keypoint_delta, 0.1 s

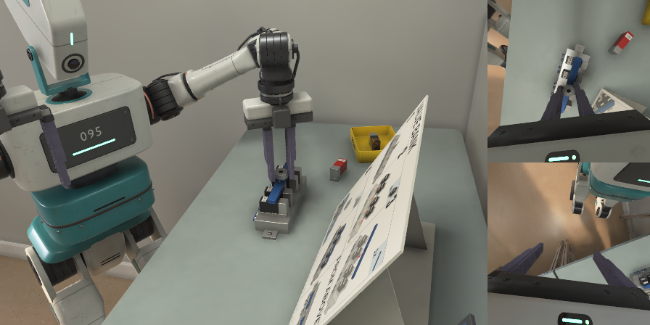R -396 338 584, 0 100 0, 77 0 64, 128. L 37 447 774, 0 100 0, 99 0 14, 29. Base. Camera 532, -4 47 88, 100 9 0

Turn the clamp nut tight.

R500500500 L500501501471499487530499515 B500500500
